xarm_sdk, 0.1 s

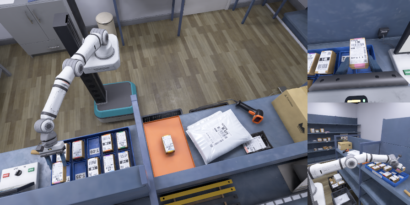R -181 -882 127, 5 -74 -67, -100 -7 0, 57. Base. Camera 304 -1120 1112, 6 47 -88, 99 -16 -1
arm.set_servo_cartesian([-180.8, -882.1, 126.6, -179.7, -48.2, -86.4])
arm.set_gripper_position(439)
base.move(0.0, 0.0, 0.0)

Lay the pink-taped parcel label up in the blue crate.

arm.set_servo_cartesian([-180.2, -882.1, 127.3, -179.8, -48.4, -86.3])
arm.set_gripper_position(403)
base.move(-10.2, 0.0, 0.0)
